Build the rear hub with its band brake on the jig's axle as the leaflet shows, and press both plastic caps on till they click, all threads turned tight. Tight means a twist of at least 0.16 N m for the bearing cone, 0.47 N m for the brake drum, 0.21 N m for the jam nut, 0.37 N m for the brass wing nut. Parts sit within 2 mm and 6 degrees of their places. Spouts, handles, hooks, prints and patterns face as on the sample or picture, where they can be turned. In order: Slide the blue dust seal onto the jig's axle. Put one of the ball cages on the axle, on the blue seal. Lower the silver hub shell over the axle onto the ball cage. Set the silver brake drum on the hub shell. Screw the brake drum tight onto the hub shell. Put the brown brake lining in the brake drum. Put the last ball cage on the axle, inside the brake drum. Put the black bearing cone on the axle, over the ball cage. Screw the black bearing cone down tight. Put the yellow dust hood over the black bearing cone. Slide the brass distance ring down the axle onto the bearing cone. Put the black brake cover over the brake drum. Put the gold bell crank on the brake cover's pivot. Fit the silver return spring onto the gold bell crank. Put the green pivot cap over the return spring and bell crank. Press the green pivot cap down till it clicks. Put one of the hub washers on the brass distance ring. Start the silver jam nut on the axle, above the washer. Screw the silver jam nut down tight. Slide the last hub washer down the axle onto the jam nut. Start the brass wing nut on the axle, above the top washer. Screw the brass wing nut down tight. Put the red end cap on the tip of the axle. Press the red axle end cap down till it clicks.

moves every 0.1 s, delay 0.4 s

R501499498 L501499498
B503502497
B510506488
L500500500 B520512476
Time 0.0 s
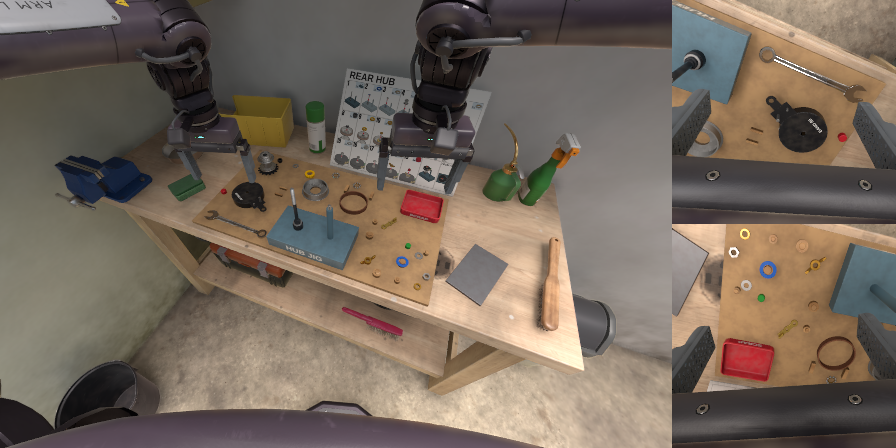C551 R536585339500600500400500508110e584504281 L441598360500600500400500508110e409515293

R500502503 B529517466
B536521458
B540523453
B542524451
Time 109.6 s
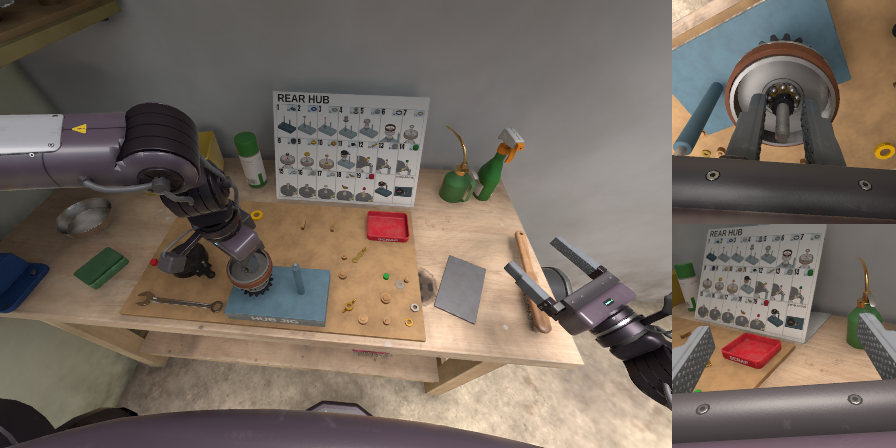C551 R589603316456500590590500544110e629539213 L457617318503600505412500548027e391527285

L499500499499494500500
L499500500500498500500
hold
hold
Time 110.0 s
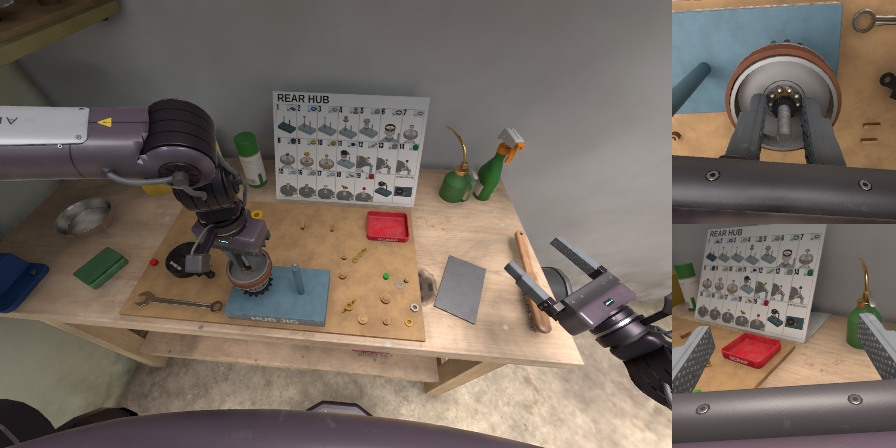C551 R589603316456500590590500544110e629539213 L457618318500600500402500519027e393527288

hold
L499499499500500500493
L499499499500500500504
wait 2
L499499499500514500492
L499499499500529500500e502496500
L499500499500541500500
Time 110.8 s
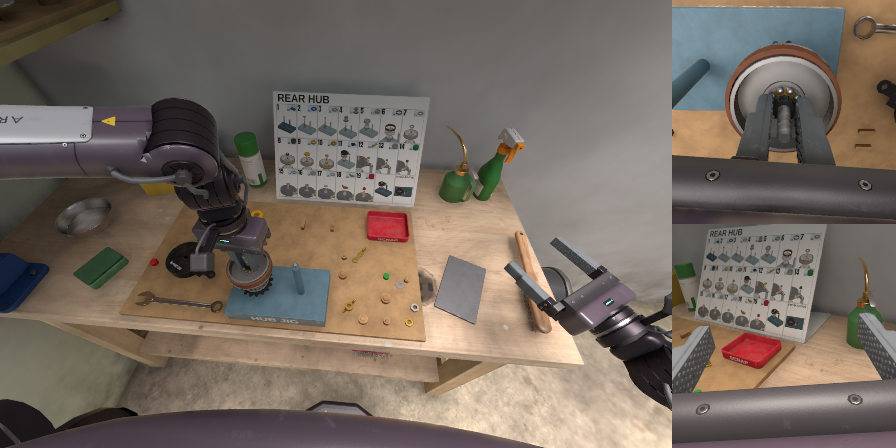C551 R589603316456500590590500544110e629539213 L457618318500600500401500517017e393527288

L499500499500548500500e503494500
L499500499500551500500
L499500499500552500500
L499500499500553500500e504494500
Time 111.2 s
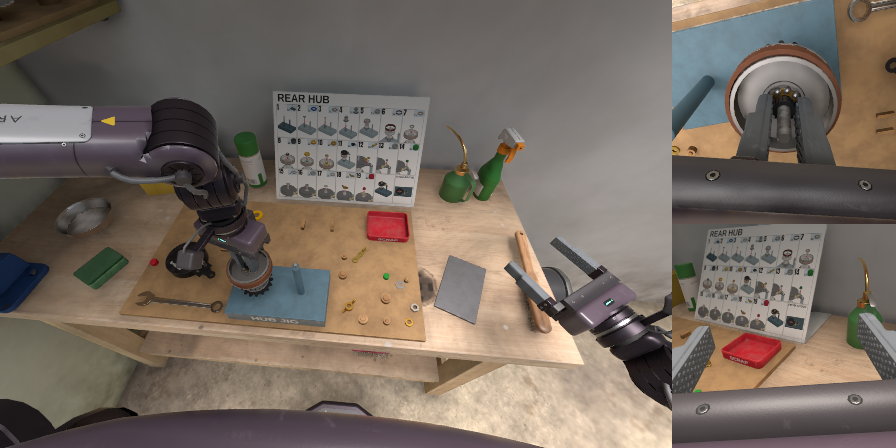C551 R589603316456500590590500544110e629539213 L457618318500600500415500553017e394526288

L499500499500553500500
L499500499500552500500
L499500499500552500500e504493500
L499500499500552500500
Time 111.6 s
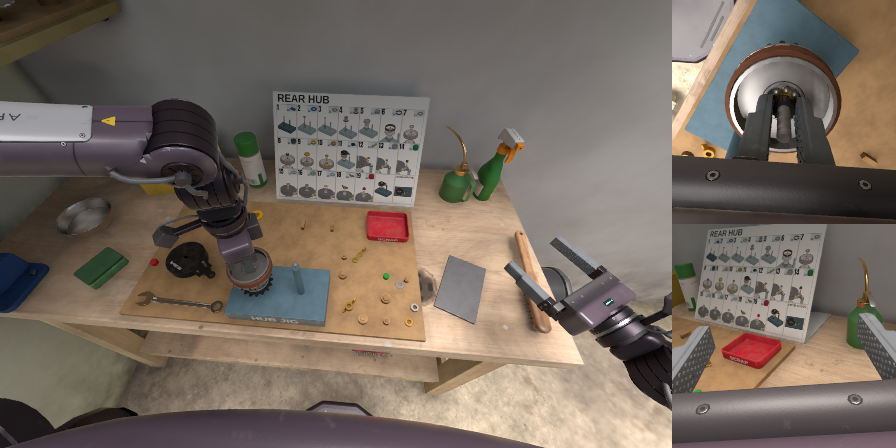C551 R589603316456500590590500544110e629539213 L457618318500600500477500597017e394524287

L499500499500553500500
L499500499500553500500e504493499
L499500499500552500500e502498500
L499500499500552500500
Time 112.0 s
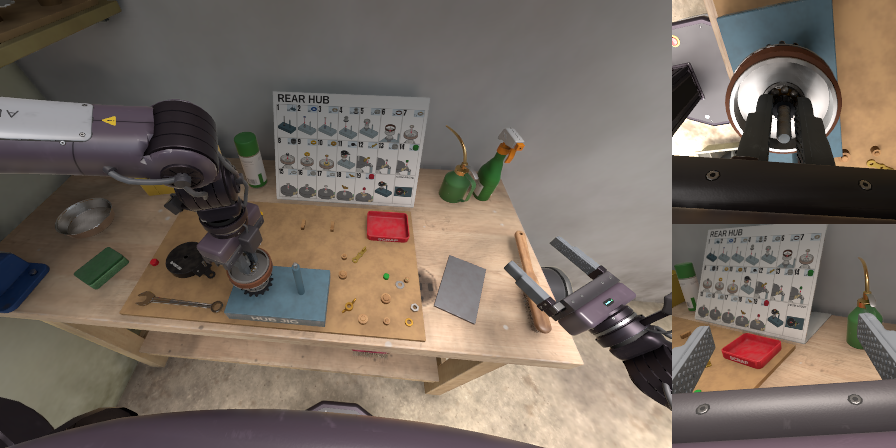C551 R589603316456500590590500544110e629539214 L457618318500600500553500585017e395521287

L499500499500552500500
L499500499501552500500
L499500499500553500500e500502502
L499500499500553500500e499505503
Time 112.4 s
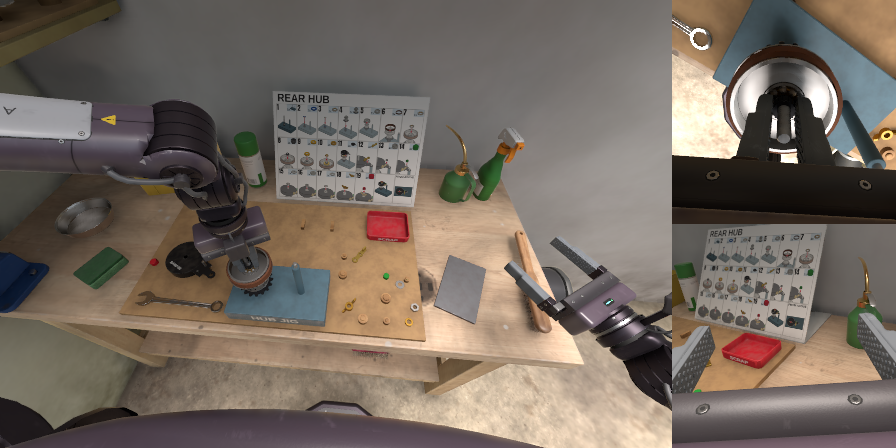C551 R589602316456500590590500544110e629539213 L457618318500600500598500521017e396520286

L499500499501552500500
L499500499501552500500
L499500499500553500500
L499500499500553500500e501503502
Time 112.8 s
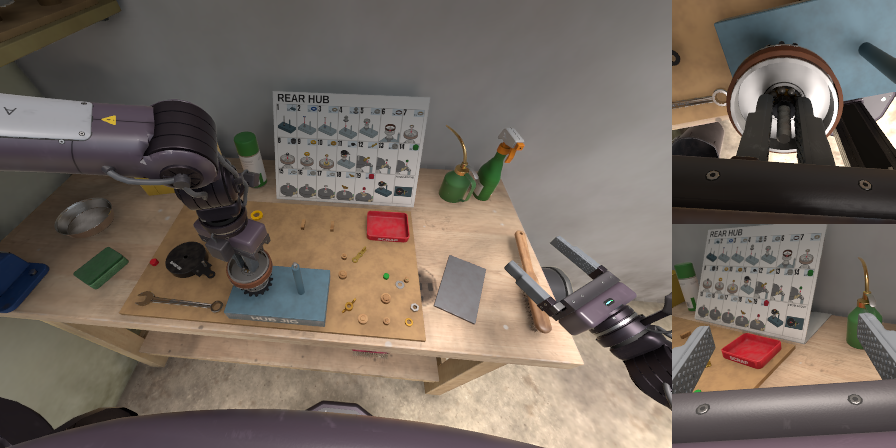C551 R589603316456500590590500544110e629539213 L457618318500600500583500445017e396520286

L499499499501552500500
L499500499500552500500
L499500499500553500500
L499500499501553500500e500502501
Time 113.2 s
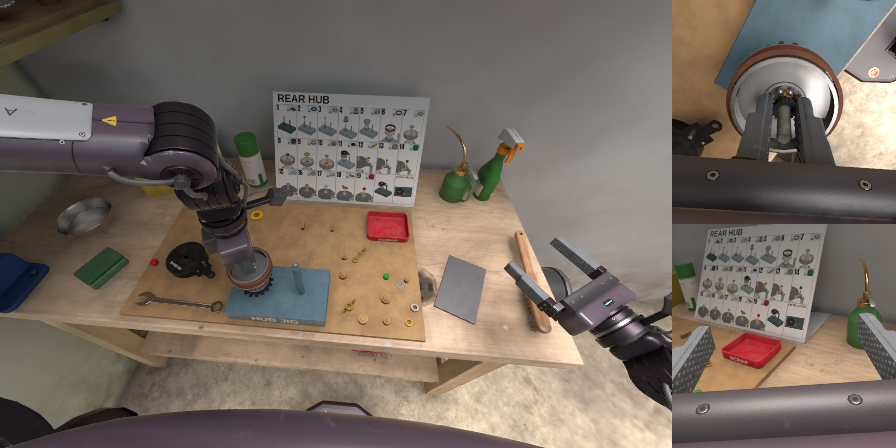C551 R589603316456500590590500544110e629539213 L457618318500600500519500402017e396520286

L499500499500550500500
L499500499500541500500
L499499499500530500510
L499499499500516500500
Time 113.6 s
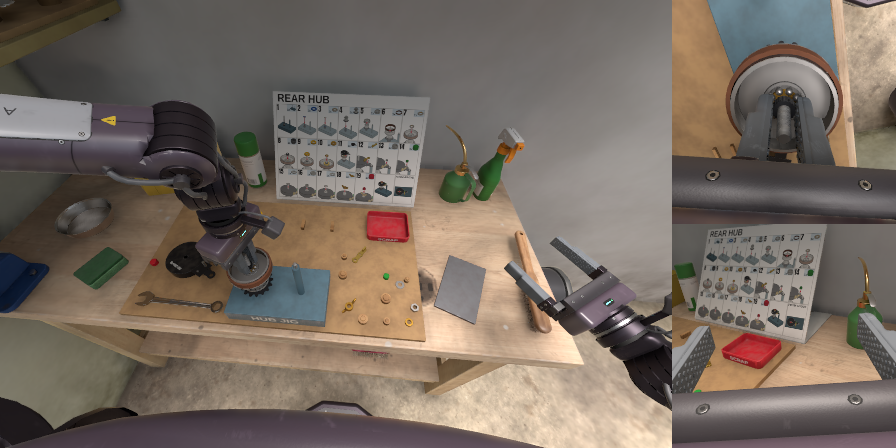C551 R589603316456500590590500544110e629539213 L457618318500600500443500418017e396520286

L499499499500506500500
hold
hold
L499500499
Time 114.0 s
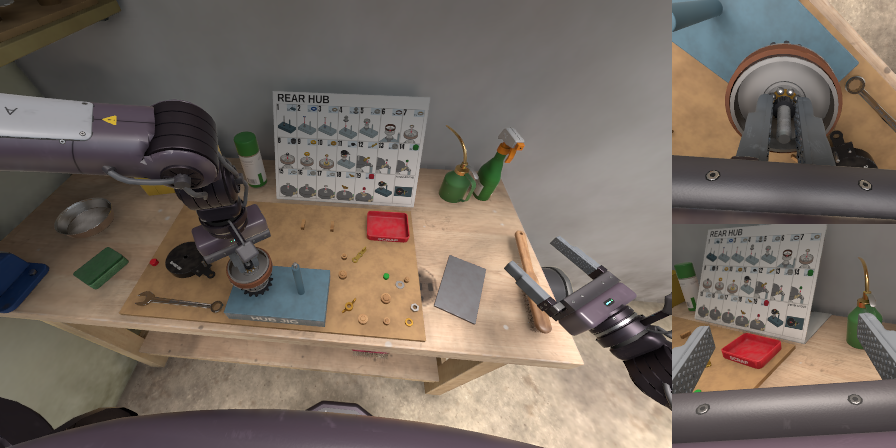C551 R589603316456500590590500544110e629539213 L457618318500600500412500452017e396520286

hold
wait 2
L499500499501486500500
L499500498501471500500
L499499498500460500500
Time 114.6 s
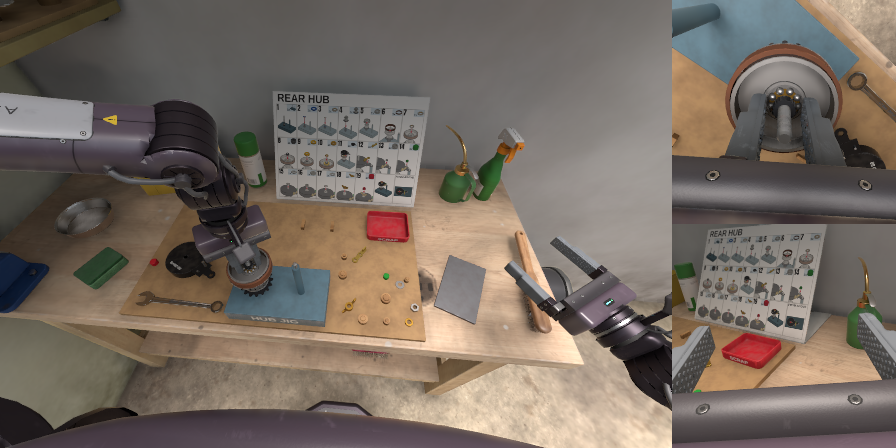C551 R589603316456500590590500544110e629539213 L457618318500600500412500453027e396520286

L499499499500452499500
L499500500500449499500e499505502
L499500500500449500500
L499500499500449500500
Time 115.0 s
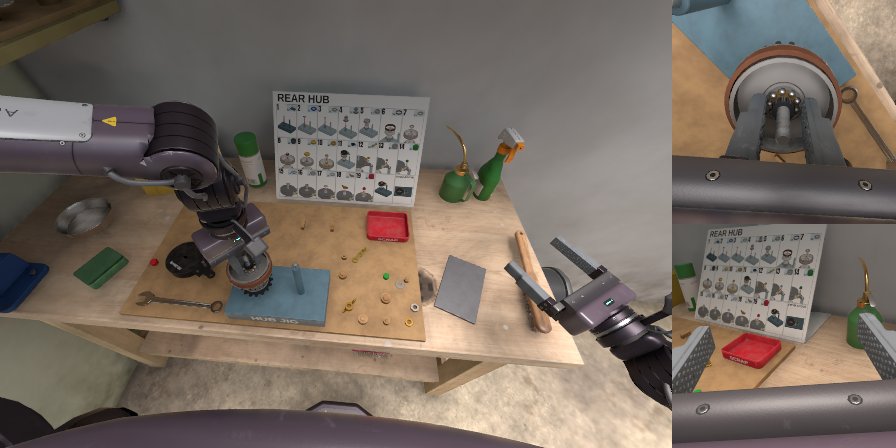C551 R589603316456500590590500544110e629539213 L457618318500600500435500424027e395521287

L499500498500448500500
L499499499500448500500e500503501
L499499499501449500500
L499499499501449500500
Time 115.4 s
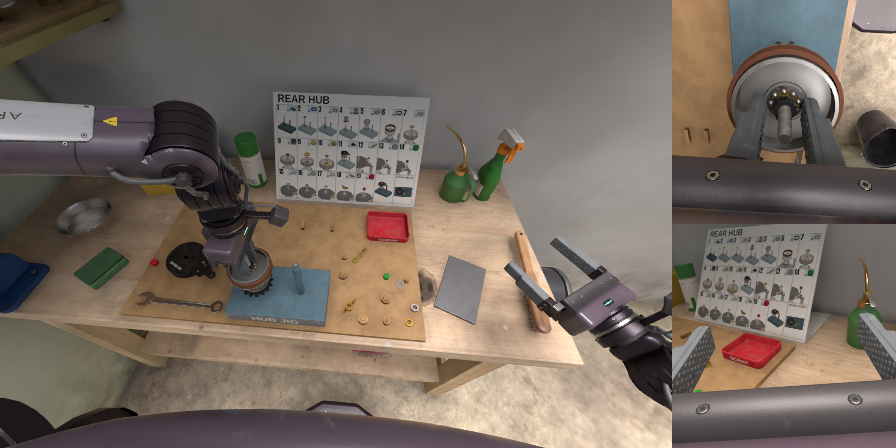C551 R589603316456500590590500544110e629539213 L457618318500600500507500400027e394524287

L499500499500449500500
L499500499500448499500e500503501
L499500499500448500500
L499499499500449500500e501501502
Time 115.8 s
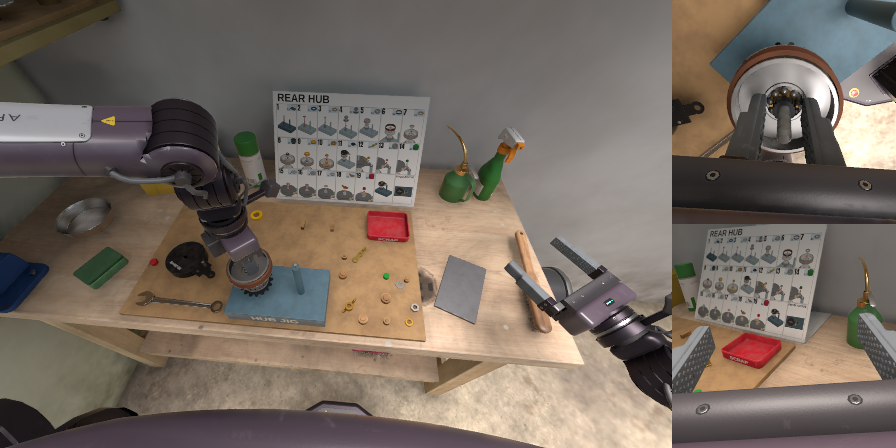C551 R589602316456500590590500544110e629539213 L457618318500600500575500434027e393526288

L499499499500449500500e502495500
L499500499500449500500
L499500499500449500500e501501501
L499500499500448500500
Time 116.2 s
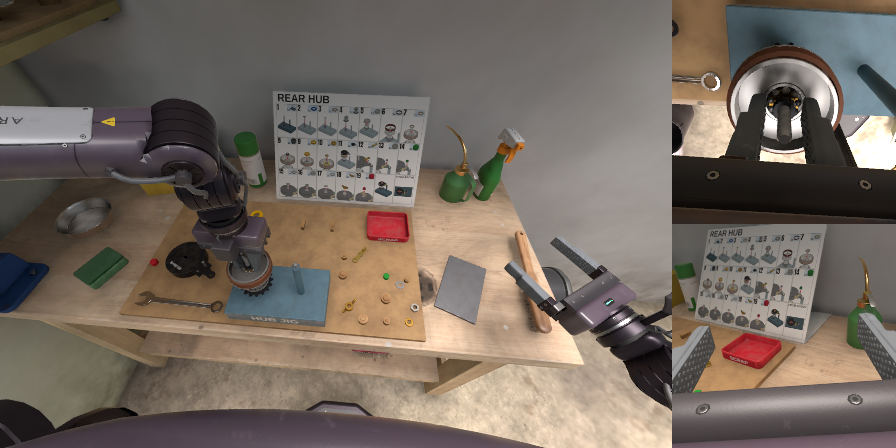C551 R589603316456500590590500544110e629539213 L457618318500600500600500506027e393527288

L499499499501448500500
L499499499501449500500e502496500
L499500499500449500500e503492500
L499499499500449500500
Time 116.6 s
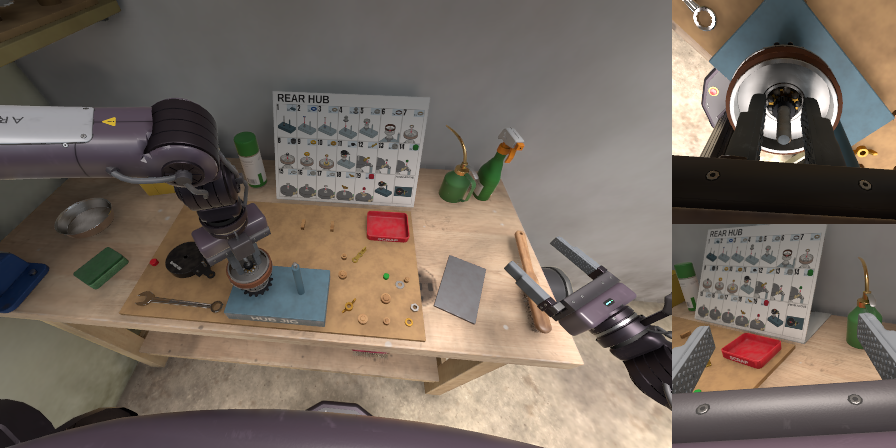C551 R589603316456500590590500544110e629539213 L457618318500600500566500575027e393527288

L499500499500449499500
L499500499500448499500e499504501
L499500499500450500500
L499500499500460500500e503494500
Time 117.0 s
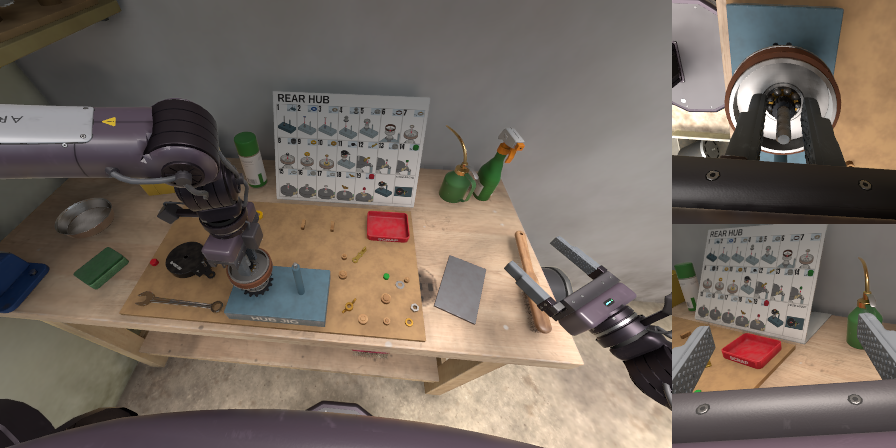C551 R589603316456500590590500544110e629539213 L457618318500600500495500600027e393527288

L500500498500471500484
L500499498500484500500
L499499499500494500500
Le501497500
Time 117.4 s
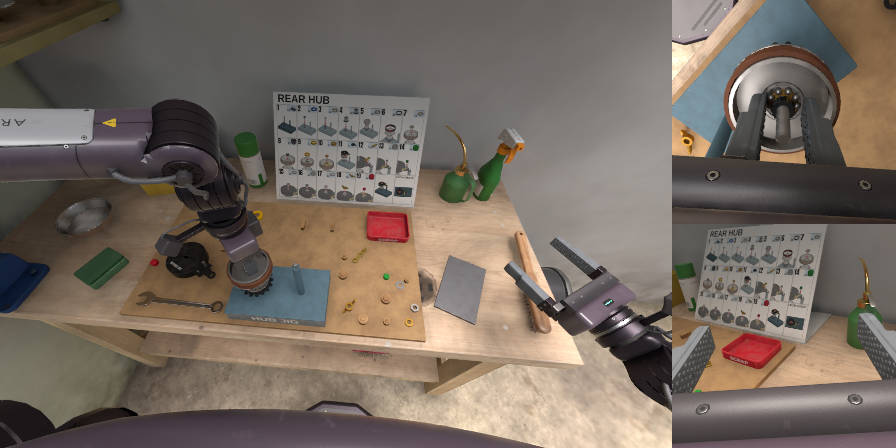C551 R589603316456500590590500544110e629539213 L457618318500600500431500572027e393527288

hold
hold
L499499499500500500494
hold
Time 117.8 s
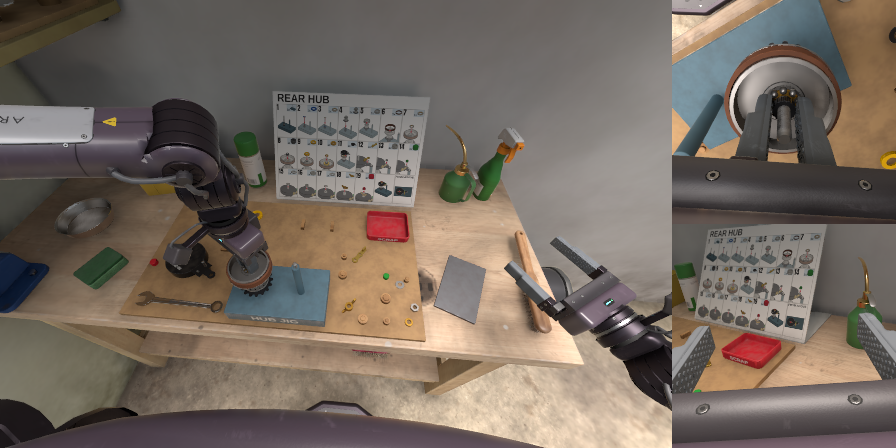C551 R589603316456500590590500544110e629539213 L457618318500600500421500561017e394526288

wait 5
L498499499500514500492
L498499499500529500500
L498499499500540500500e502495499
L498499499500548500500
L498499499500551500500
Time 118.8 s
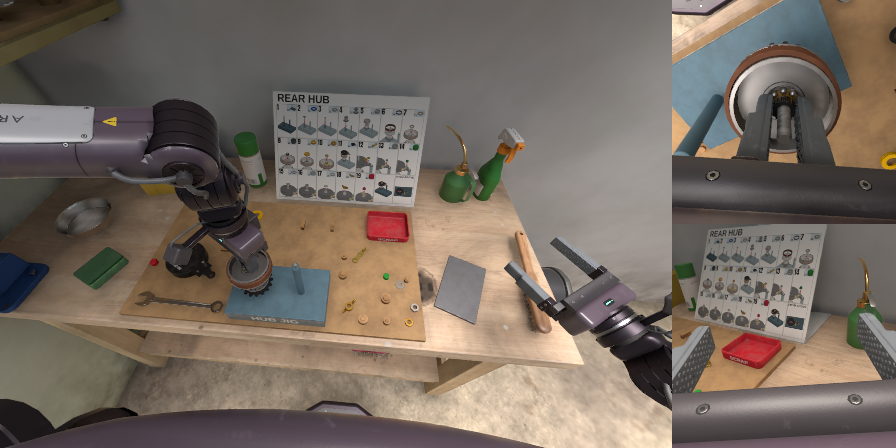C551 R589603316456500590590500544110e629539213 L457618318500600500422500563017e394526288

L498499499500551500500e503493499
L498499499500551500500
L498499499500551500500
L498499499500552500500e504493500
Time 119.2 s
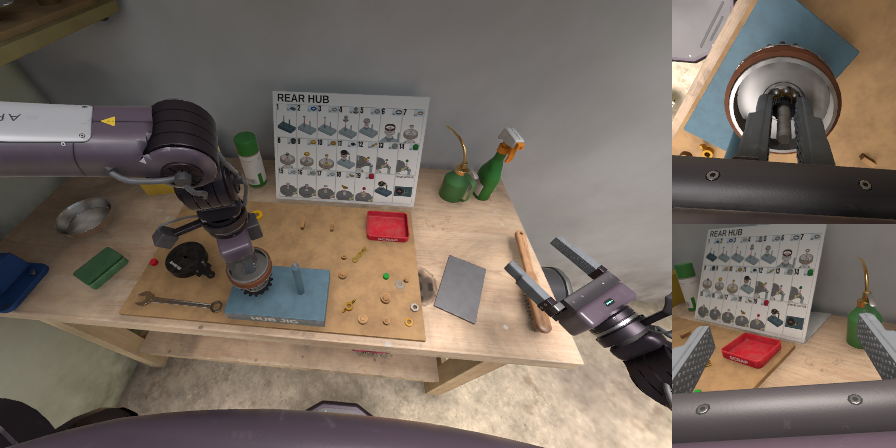C551 R589602316456500590590500544110e628539213 L457618318500600500476500597016e394524287

L498499499500552500500
L498499499500551500500
L498499499500551500500e505493500
L498499499500552501500e503497501
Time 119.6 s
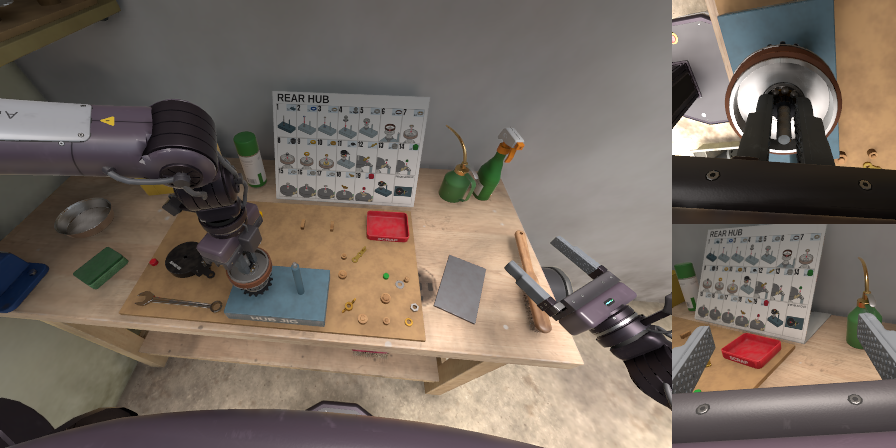C551 R589602316456500590590500544110e628539213 L457618318500600500550500586016e395522287

L498499499500552501500
L498499499500551500500
L498499499500551500500
L498499499501552500500e500502501
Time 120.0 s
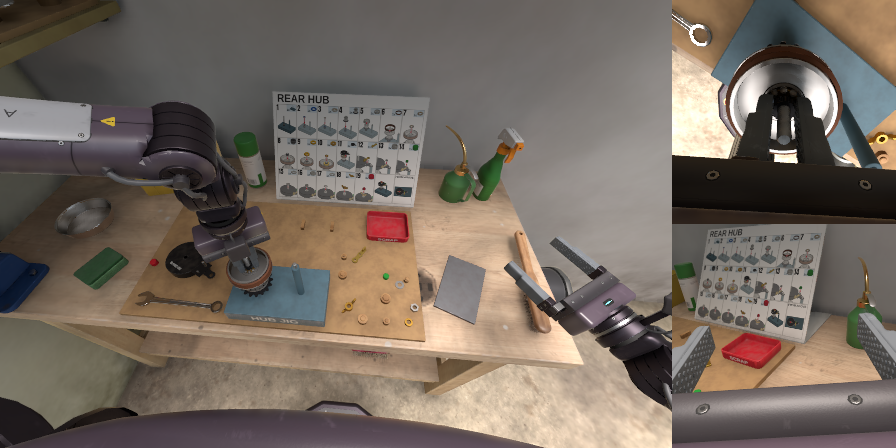C551 R589603316456500590590500544110e629539213 L457618318500600500597500526016e396520286

L498499499501552500500e497505501
L498499499500551500500
L499499499500551500500
L499499499500551500500
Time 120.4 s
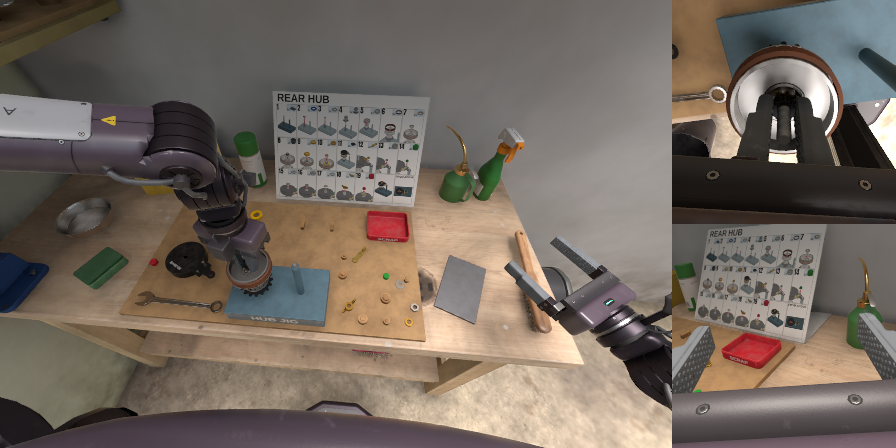C551 R589602316456500590590500544110e628539213 L457618318500600500587500450016e395520286

L499499499500552500500e500502502
L499499499500552500500
L499499499500551500500
L499499499500551500500
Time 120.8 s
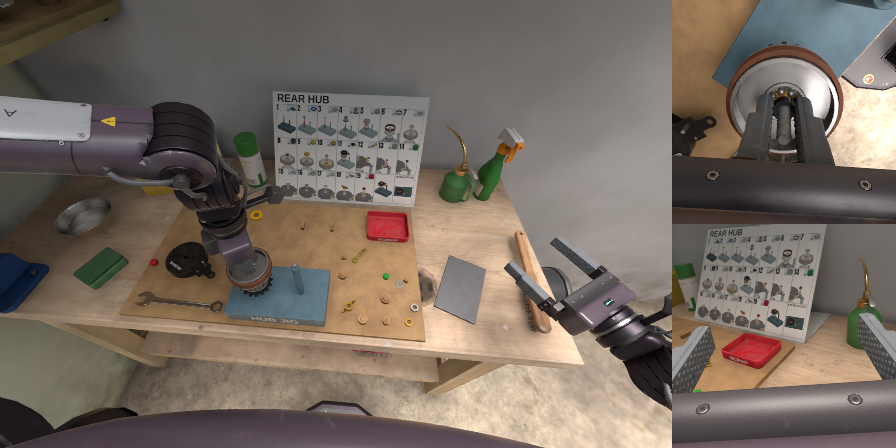C551 R589603316456500590590500544110e629539213 L457618318500600500527500404016e396520286

L499499499500550500500
L499499499500541500500e504493499
L498499499500530500511
L498499499500516500500
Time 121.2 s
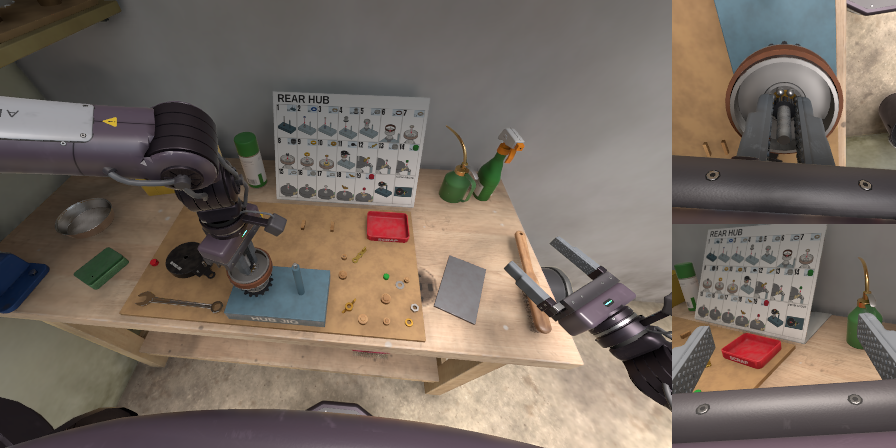C551 R589603316456500590590500544110e629539213 L457618318500600500451500413016e396520286

hold
L499499499500501500500
hold
hold
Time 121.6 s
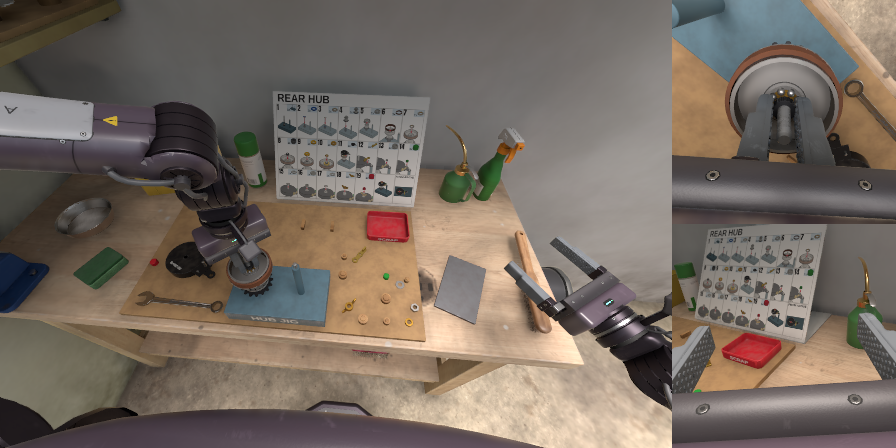C551 R589603316456500590590500544110e628539213 L457618318500600500413500451016e397518286

hold
hold
hold
L498500498501486500500
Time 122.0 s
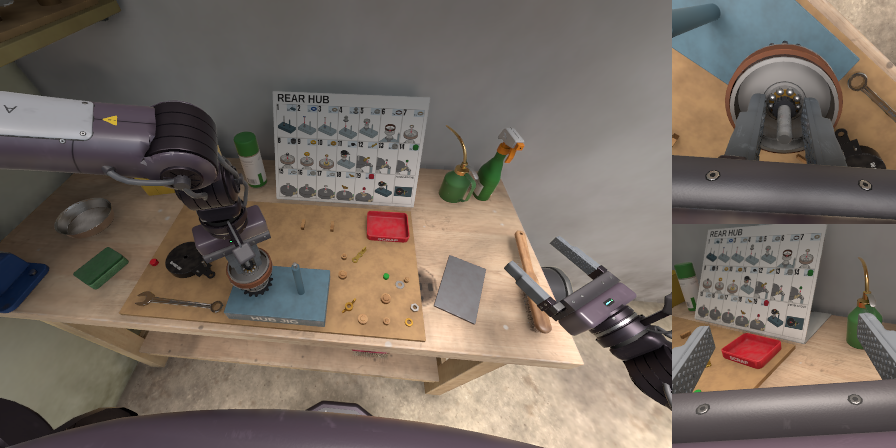C551 R589603316456500590590500544110e629539213 L457618318500600500412500453027e397518286

L498500498501471500500
L499499499500459500500
L499499500500452500500e500504503
L499500499500449500500
L500500499500449499500
L499500499500449499500e498505501
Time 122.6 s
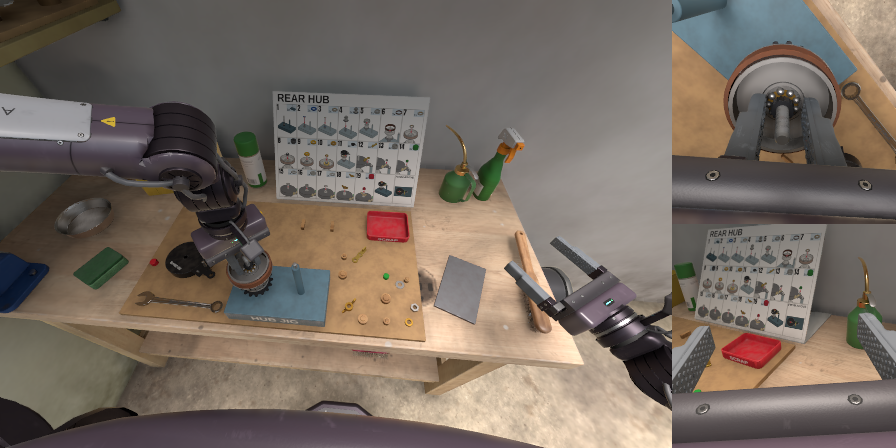C551 R589603316456500590590500544110e629539213 L457618318500600500429500430027e396520286

L498499499500449500500
L499499499500449500500
L500500499500448500500
L499500499500448500500e500505502
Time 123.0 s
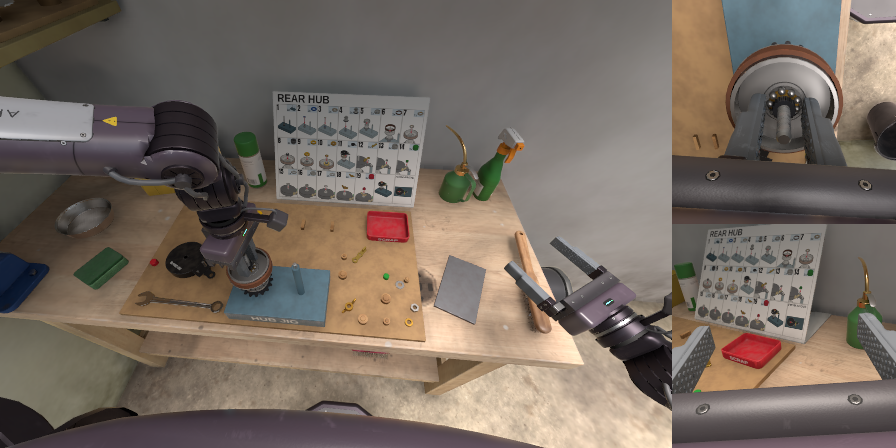C551 R589603316456500590590500544110e629539213 L457618318500600500498500400027e395522287

L499500499501449500500
L499499499501449500500
L499499499500449500500e499502501
L499500499500448500500
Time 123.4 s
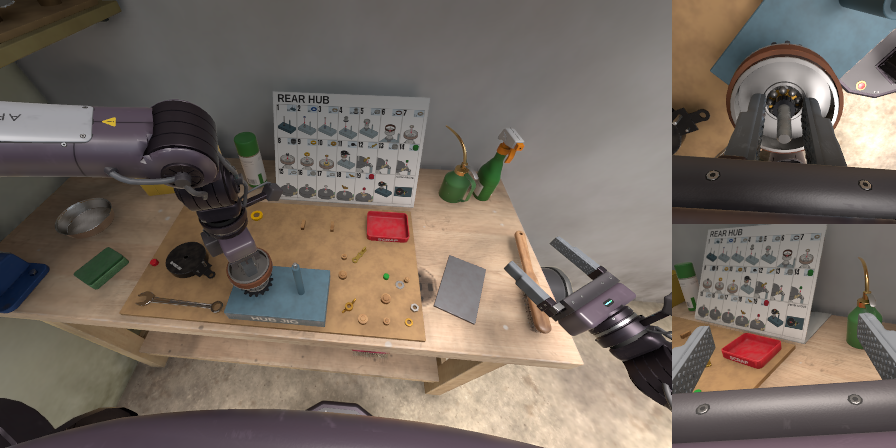C551 R589603316456500590590500544110e629539213 L457618318500600500569500428027e394525287

L499500499500448500500
L499499499500449500500
L499499499500449500500e500500501
L499500499500449500500e503493500
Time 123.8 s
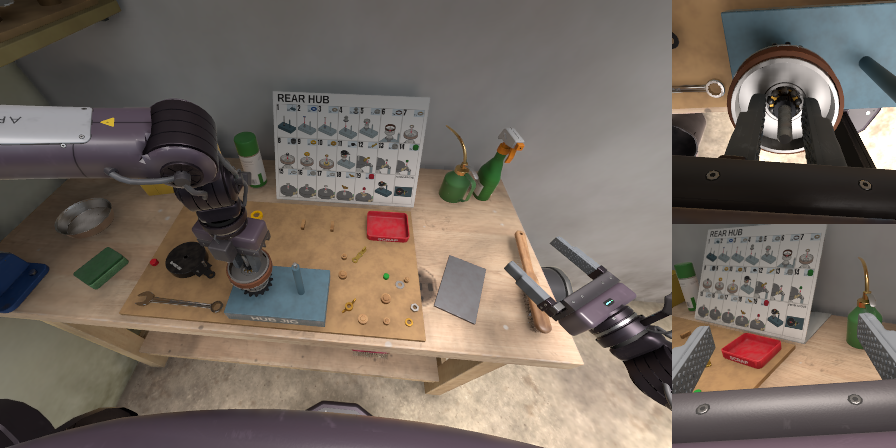C551 R589603316456500590590500544110e629539213 L457618318500600500600500496027e393526288

L499500499500449500500e503494500
L499499499500448500500
L499499499501448500500
L499500499501449500500e499504501
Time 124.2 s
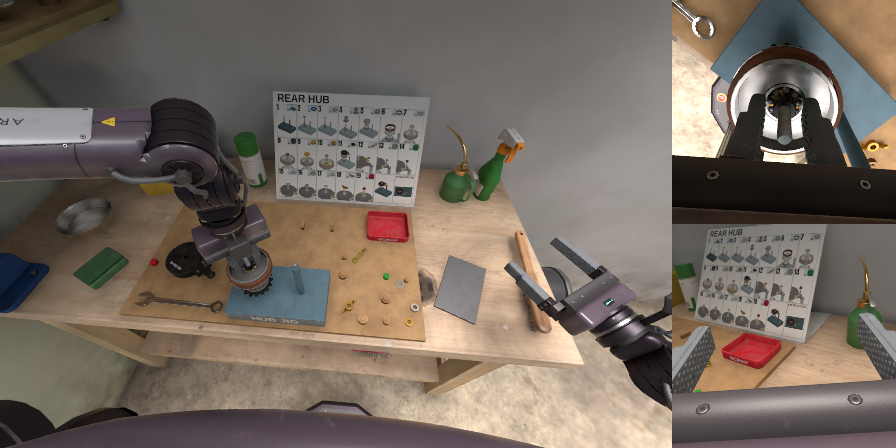C551 R589603316456500590590500544110e629539213 L457618318500600500573500568027e393527288

L499500498500449499500e502497500
L499500498500449499500e502494499
L499499499500450500500
L499499499500459500500
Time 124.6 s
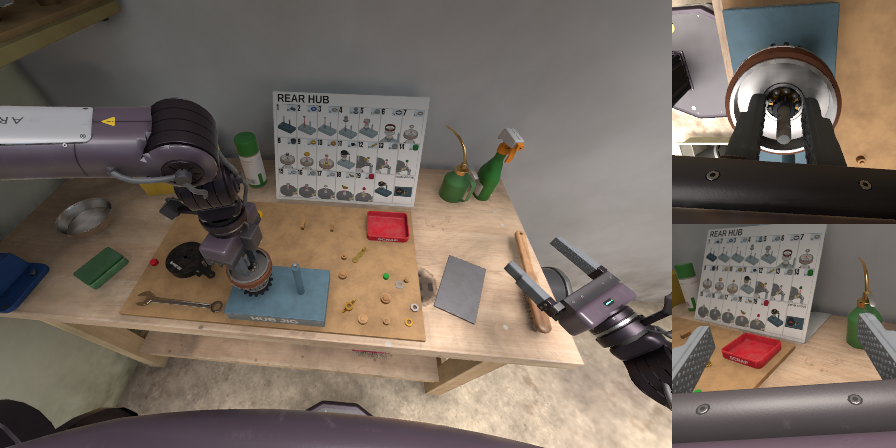C551 R589603316456500590590500544110e629539213 L457618318500600501504499600027e393528288

L499500499500470500484
L499500499500484500500
Le502498501
hold
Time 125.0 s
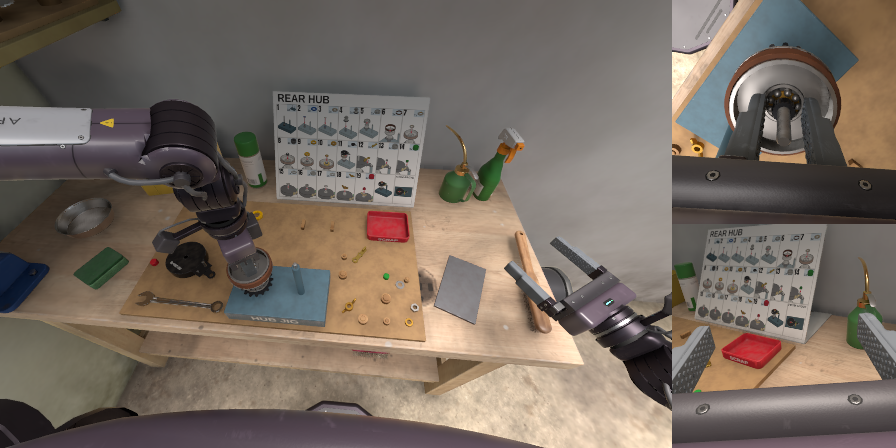C551 R589603316456500590590500544110e629539213 L457618318500600500435500576027e393527288

L500499499500500499500
hold
L499500499500500500500
hold
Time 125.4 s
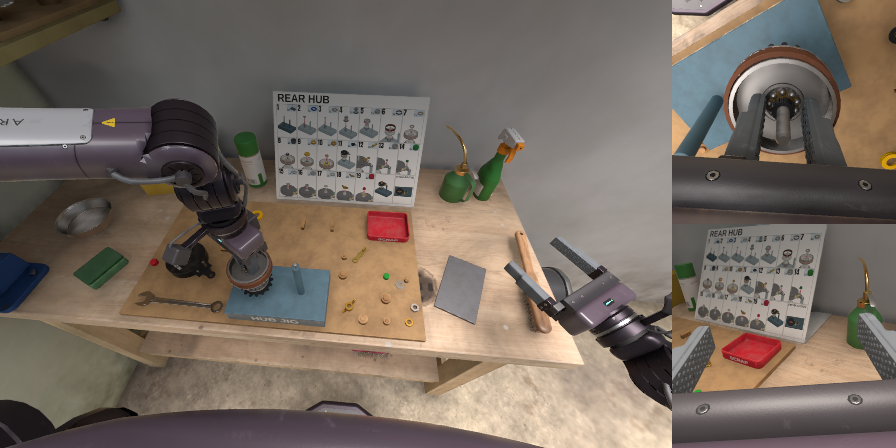C551 R589603316456500590590500544110e629539213 L457618318500600500421500561027e393527288

L499500499500500500493
L499500499500500500504
hold
hold
hold
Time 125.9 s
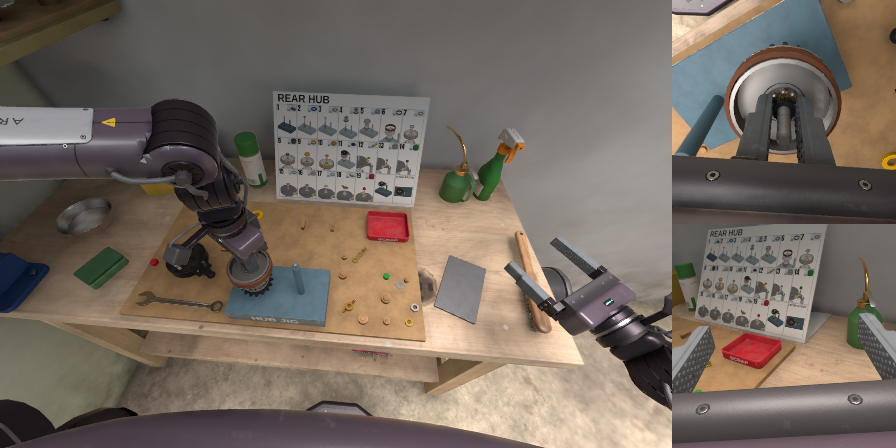C551 R589603316456500590590500544110e629539213 L457618318500600500421500561017e393527288

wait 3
L499501499500514500492
L499501499500529500500
L499501499500540500500e503495500
L499501499500548500500
L499501499500552500500
L499501499500552500500e503494500
L499501499500551500500
